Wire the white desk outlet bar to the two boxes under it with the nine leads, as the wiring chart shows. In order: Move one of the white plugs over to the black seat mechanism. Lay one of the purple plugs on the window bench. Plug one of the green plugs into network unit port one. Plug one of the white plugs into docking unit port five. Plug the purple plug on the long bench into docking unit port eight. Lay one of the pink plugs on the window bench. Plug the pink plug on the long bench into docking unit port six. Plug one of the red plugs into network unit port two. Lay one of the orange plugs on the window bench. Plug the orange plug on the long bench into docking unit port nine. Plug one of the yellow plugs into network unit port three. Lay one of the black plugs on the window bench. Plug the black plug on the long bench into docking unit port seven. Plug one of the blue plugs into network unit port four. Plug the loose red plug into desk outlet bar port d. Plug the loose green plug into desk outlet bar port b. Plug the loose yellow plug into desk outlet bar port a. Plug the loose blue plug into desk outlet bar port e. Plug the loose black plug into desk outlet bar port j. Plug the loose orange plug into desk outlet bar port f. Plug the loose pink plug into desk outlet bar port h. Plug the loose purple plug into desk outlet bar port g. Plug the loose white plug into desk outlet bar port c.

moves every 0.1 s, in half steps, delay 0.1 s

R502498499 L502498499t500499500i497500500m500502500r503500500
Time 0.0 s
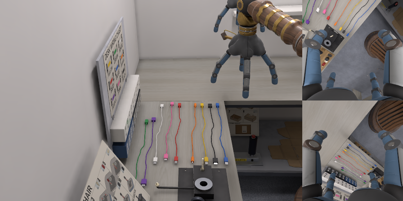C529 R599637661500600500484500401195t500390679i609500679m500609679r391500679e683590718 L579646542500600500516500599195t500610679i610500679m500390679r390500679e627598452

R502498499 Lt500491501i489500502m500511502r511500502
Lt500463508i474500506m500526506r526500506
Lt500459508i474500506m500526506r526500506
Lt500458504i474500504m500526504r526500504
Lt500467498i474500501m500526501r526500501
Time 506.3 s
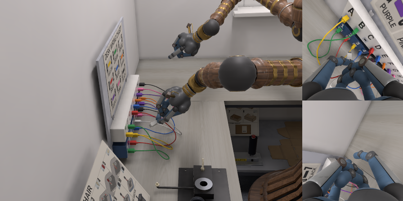C529 R519680695432563538555578469000t500527637i517500679m500474593r483500678e630604745 L498704574426567497433425496000t500473637i506480671m500526594r492487672e558611483

L570504490499468498500e476518548
L570506490499466498500e475522552
L572508491499464498500
L570514490500462498500e474526555
L564522489500460498500e477502570
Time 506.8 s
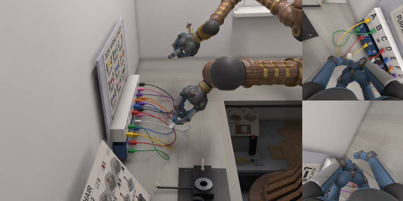C529 R519680695432563538555578469000t500527636i517500679m500474593r483500678e630604745 L518706571431568475436427476000t500473637i506480671m500526594r492487672e552617495

L555528487499462498500e481482578
L546532489499462498500e483494570
L544534488501464496500e487508561
L542534488501464496500e489506553
L540532487500464498500e491502553
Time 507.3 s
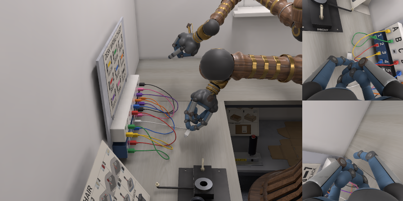C529 R519680695432563538555578469000t500527636i517500679m500474593r483500678e630604745 L532715567444569454447428455000t500474637i506480671m500526594r492487672e548615512

L540532489500466498500e493502548
L536532488501470496500e494516534
L530532489501474496500e494514523
L520532493502482499500e497502528
L512530495e498506524
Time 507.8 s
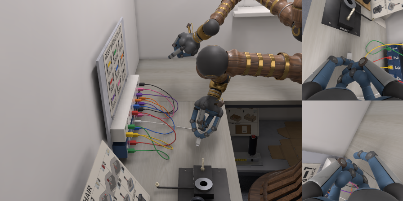C529 R519680695432563538555578469000t500527637i517500679m500474593r483500678e630604745 L541724563460570441460429442000t500473637i506480671m500526594r492487672e547616522

L507530498500496500500
L503530497
L500528498
L500524498
L502518499
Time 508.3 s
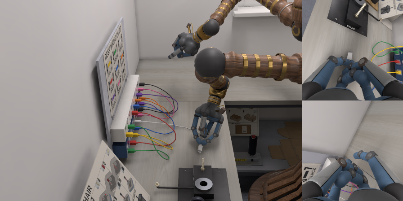C529 R519680695432563538555578469000t500527636i517500679m500474593r483500678e630604745 L542732563462570440462429441000t500473637i497477664m500526594r501492667e546622524

L502510499
hold
hold
hold
L500500498
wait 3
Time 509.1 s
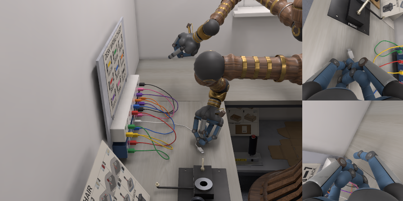C529 R519680695432563538555578469000t500527636i517500679m500474593r483500678e630604745 L542734563462570440462429441000t500473637i491478659m500526594r508493661e546623524

hold
Li509514511r493507508
Li521513517r479507515
Li522514516r479505514
Li519515511r481499511
hold
